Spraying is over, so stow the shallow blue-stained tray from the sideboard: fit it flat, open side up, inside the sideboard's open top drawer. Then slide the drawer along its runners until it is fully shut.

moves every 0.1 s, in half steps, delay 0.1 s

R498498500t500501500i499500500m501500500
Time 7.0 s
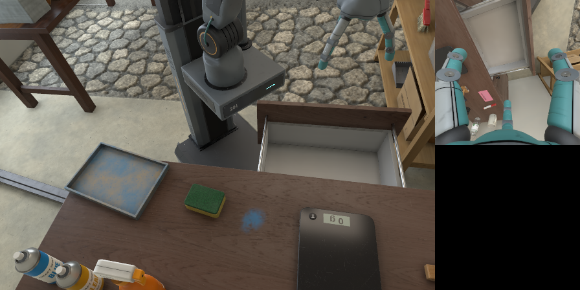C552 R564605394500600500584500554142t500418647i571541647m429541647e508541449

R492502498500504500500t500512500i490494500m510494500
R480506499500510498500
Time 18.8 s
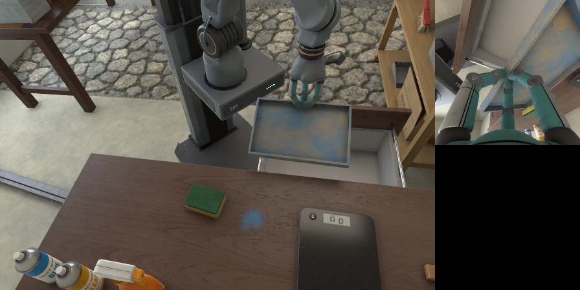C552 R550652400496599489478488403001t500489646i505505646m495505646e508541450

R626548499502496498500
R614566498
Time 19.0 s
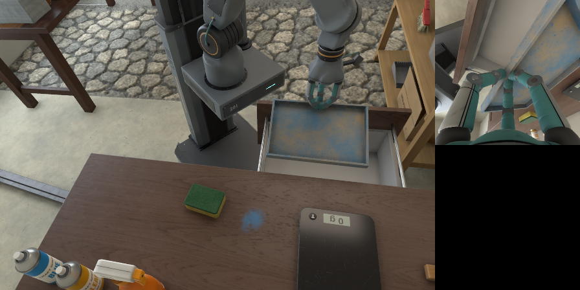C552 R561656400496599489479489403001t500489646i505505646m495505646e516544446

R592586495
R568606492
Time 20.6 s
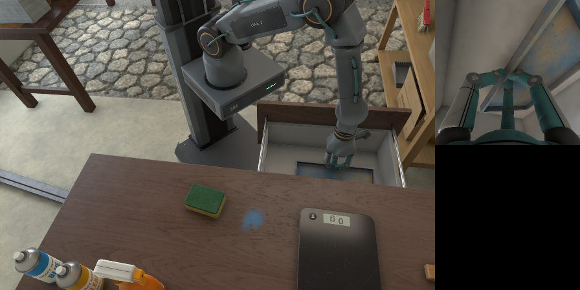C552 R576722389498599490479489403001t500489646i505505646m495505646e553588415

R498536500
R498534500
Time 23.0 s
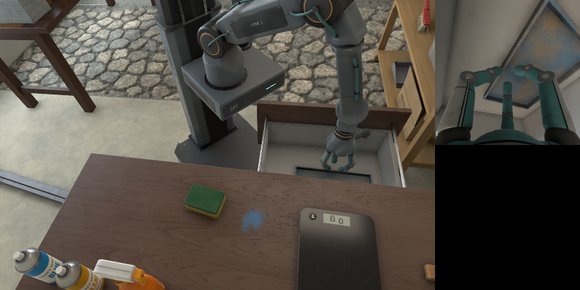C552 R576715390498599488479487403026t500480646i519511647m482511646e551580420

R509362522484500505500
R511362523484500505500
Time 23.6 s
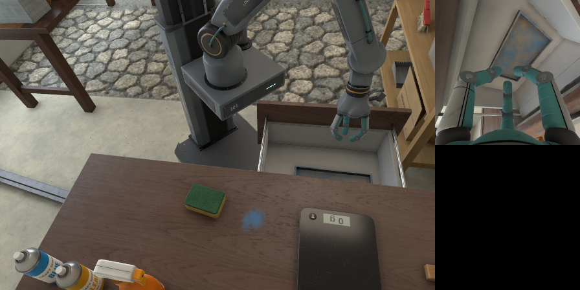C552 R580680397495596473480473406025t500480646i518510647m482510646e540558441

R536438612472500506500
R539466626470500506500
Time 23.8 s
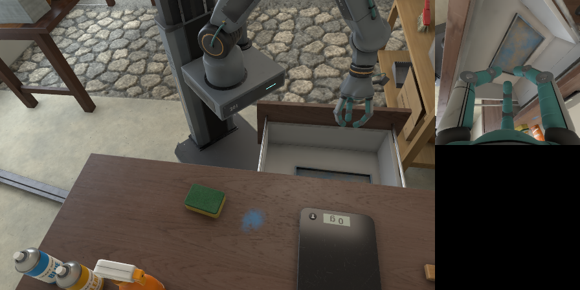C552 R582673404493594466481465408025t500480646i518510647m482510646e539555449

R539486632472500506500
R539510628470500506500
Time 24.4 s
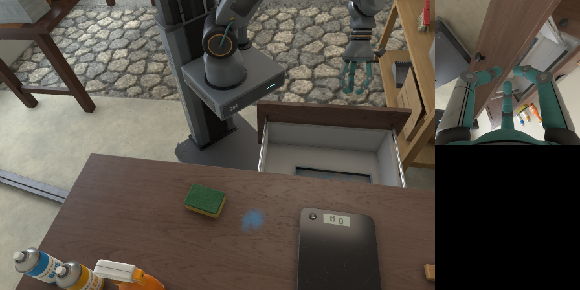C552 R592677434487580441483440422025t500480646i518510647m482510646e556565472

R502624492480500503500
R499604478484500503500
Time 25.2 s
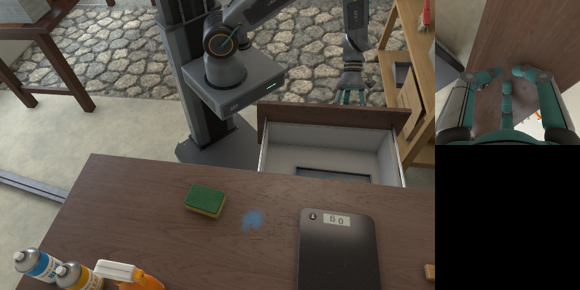C552 R592700425486570430485429431020t500480646i516504645m483504644e570583468

R468504364i503507503m499508503
R468502356i504508503m498510504
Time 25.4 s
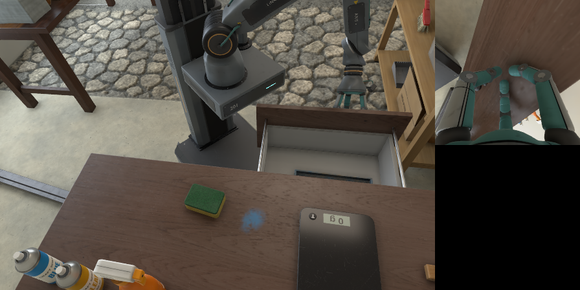C552 R590700416486570430485429431019t500480646i516502644m484502644e569582460

R466502354i505509504m498512504
R466502354i505510504m496510505
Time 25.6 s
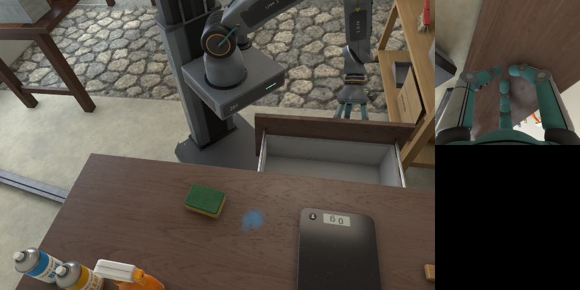C552 R587700405485571431485429431019t500480646i516503644m484503644e568582451

R466502354i505511504m496511505
R468502354i506512504m495513505
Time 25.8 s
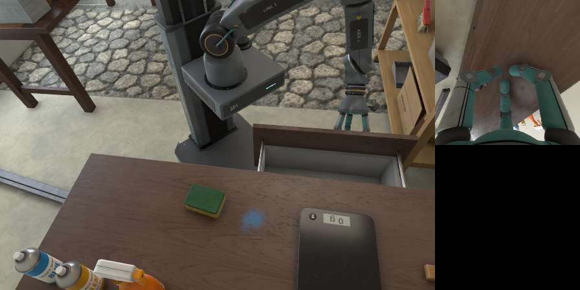C552 R585700393485571431485429431019t500480646i516504645m484503645e565583443

R468500352i505513504m495514504
R468500354i505514504m494515504
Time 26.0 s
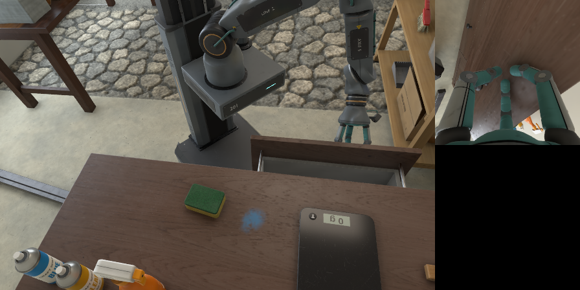C552 R582701381485571431485429431020t500480646i516505645m485505645e563584435

R468498356i505514504m494516504
R471498369i506515504m494516504
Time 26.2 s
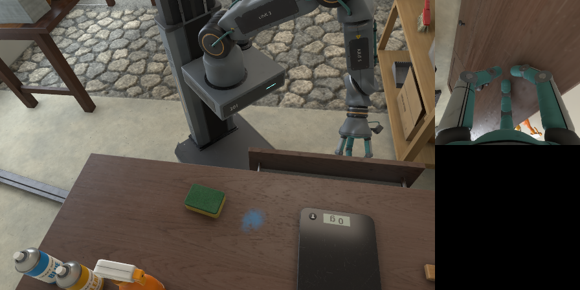C552 R580701370485571431485429431020t500480646i516507645m484506646e560585427

R474496389
R479496417i506514504m494515504
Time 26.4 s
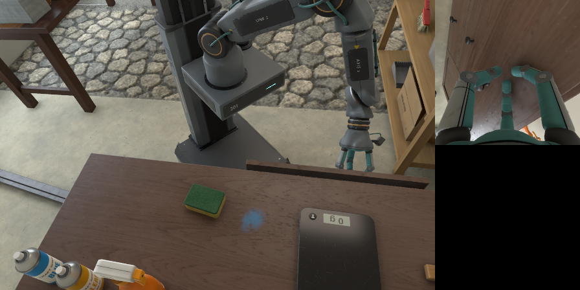C552 R577701359485571431485430431021t500480646i516508646m484508646e557586421

R487494443i506513504m493514504
R490494463
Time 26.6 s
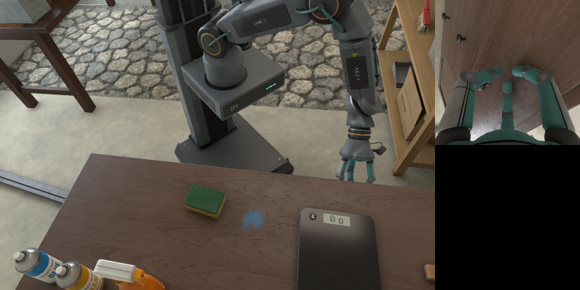C552 R576701353485571431485430430023t500480646i517510647m484510647e555587418

R492494470i506512503m493513503
R492496472
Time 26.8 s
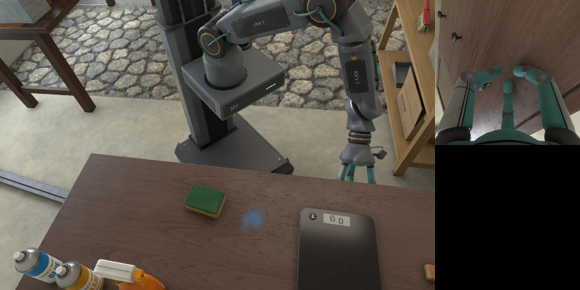C552 R576701351485571431486430431024t500480646i517511647m483511647e555587417

R492496472
R495496476m493512503
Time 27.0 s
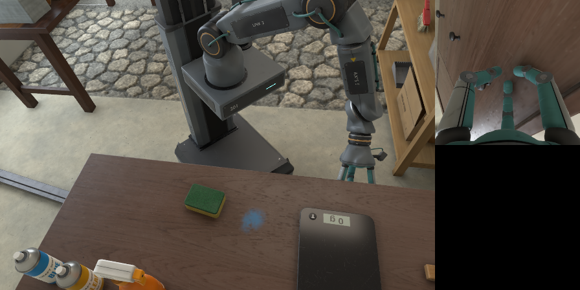C552 R575701349486571431486429431024t500480646i517511647m483511647e554588417

Rm493512503
R495498482
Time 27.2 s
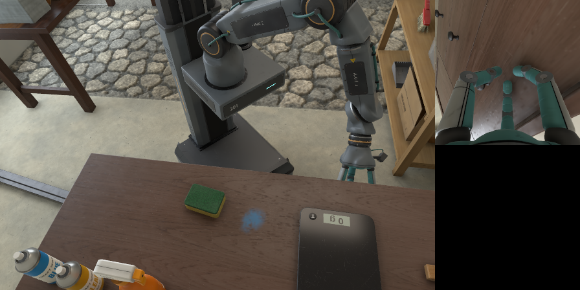C552 R575701349486571431486429431023t500480646i517509647m483509646e554588416

hold
Rm493514503
Rm493515504
R498498492t500488500i517521501m482522502
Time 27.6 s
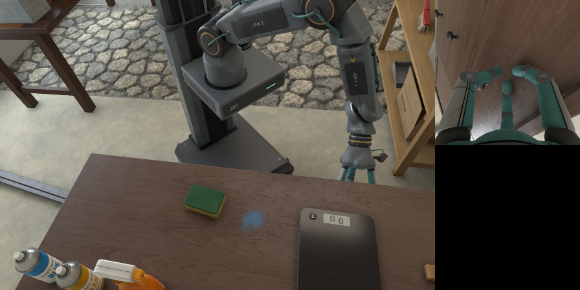C552 R575701349486571431486429431023t500480646i517509646m483509646e554588416

R500498506t500476500i531529499m468530499
R506496530t500469500i546537494m453538494
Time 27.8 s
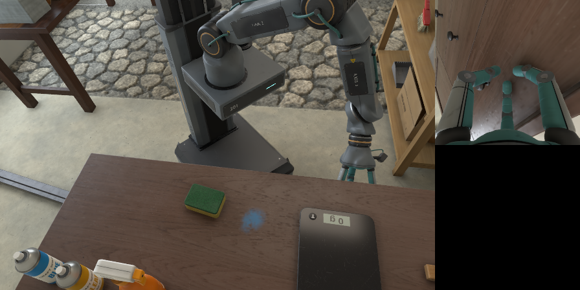C552 R575701350485571431486429431041t500469647i523514645m477514646e554588417

R511490557t500464500i557541488m441542487
R514480577t500463499i560540478m439541477
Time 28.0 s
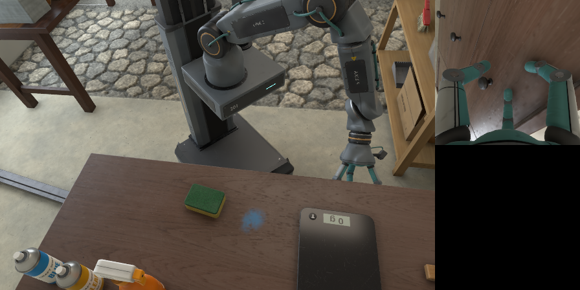C552 R576700354486571431485429431106t500447647i554537644m446536645e556586419

R517468593t500474500i543525480m453529474
R520456599i504496504m494498502
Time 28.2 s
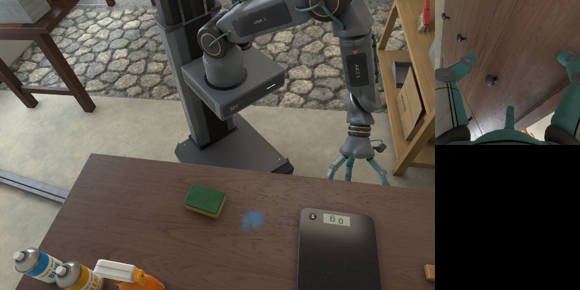C552 R578698361486570430485429431142t500425647i587558632m411559630e557584424

R517450597t500494500i486485514m515484515
R515454581t500495499i480483516m524480520
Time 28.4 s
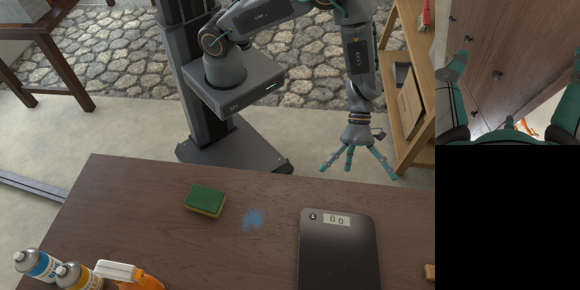C552 R580694370486570430485429431142t500420647i584551638m415553638e558580431

R511464561t500498499
R506476538m506495502
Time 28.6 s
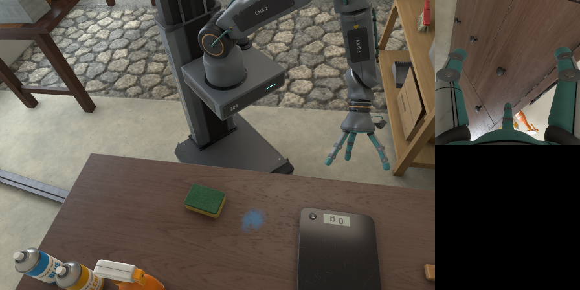C552 R581691376486570430485429431142t500417646i573543645m428542647e558576436

R503488520
Ri499499501
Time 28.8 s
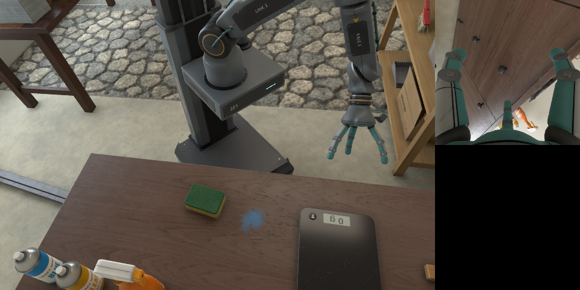C552 R581689378486570430485429431142t500419646i572542646m429541647e558575437

hold
hold
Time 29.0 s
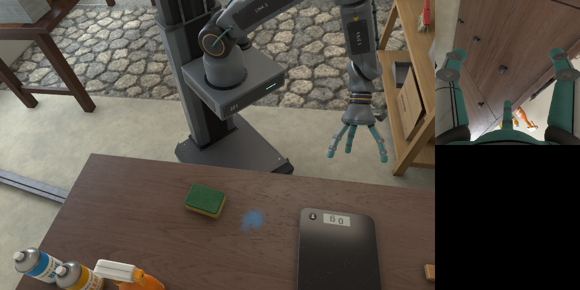C552 R582689379485570431485429431142t500419646i571541647m429541647e558575438

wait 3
R496498498
R494498498
hold
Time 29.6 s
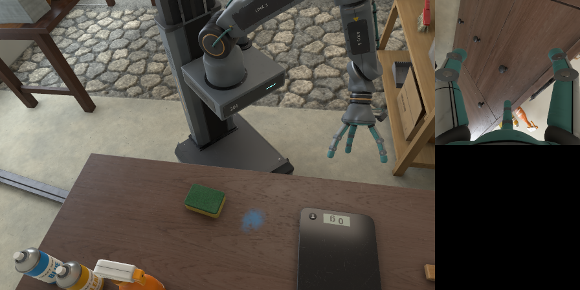C552 R581689378485571431485429431142t500419646i571541647m429541647e557575437

hold
hold
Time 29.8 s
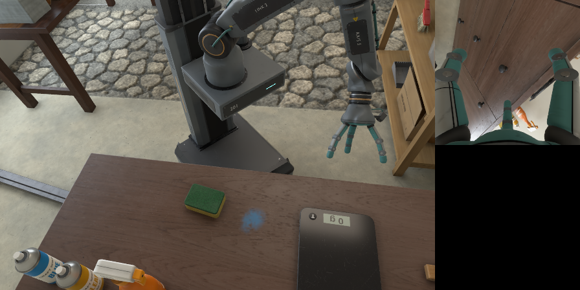C552 R581689378485571431485429431142t500419646i571541647m429541647e557575437

hold
hold
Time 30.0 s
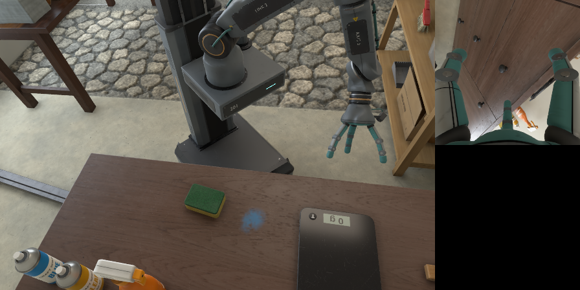C552 R581689378485571431485429431142t500419646i571541647m429541647e557575437

hold
hold
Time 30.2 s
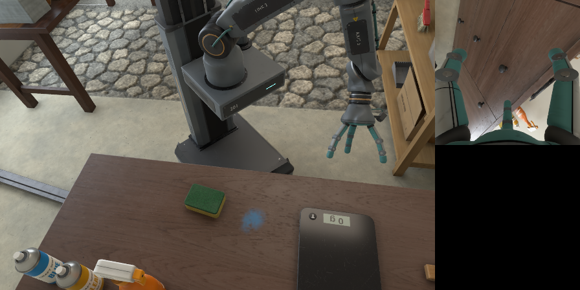C552 R581689378485571431485429431142t500419646i571541647m429541647e557575437

hold
hold
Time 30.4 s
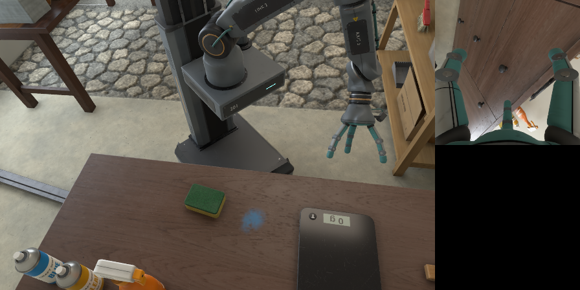C552 R581689378485571431485429431142t500419646i571541647m429541647e557575437

done
